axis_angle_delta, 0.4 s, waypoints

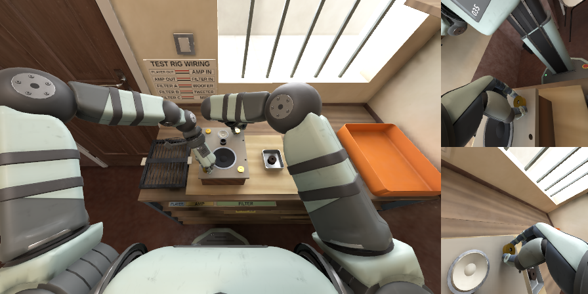R 575 -76 124, 1 0 -100, 64 -77 0, 10, tips 12 24 104, 12 56 105, 6 37 53, -9 36 47. L 381 57 123, 0 0 -100, 74 68 0, 10, tips 13 -24 104, 12 -56 105, 6 -38 53, -9 -36 47. Base. Head 0 55. Camera 129 0 635, 57 0 -82, 0 -100 0

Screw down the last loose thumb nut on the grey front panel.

right position: 0.0 0.0 0.0; rotation: -0.23 0.35 -0.91 0.3; gripper: 0.0; thumb: 0.2 1.4 -0.4; index: 0.2 -1.2 -0.3; middle: 0.0 0.0 0.0; ring: 0.0 0.0 0.0
left position: -0.2 -0.1 0.1; rotation: -0.05 0.26 -0.96 0.2; gripper: 0.0; thumb: 0.0 -1.1 -0.3; index: 0.2 1.3 -0.3; middle: 0.0 0.0 0.0; ring: 0.0 0.0 0.0
base: 0.0 0.0 0.0
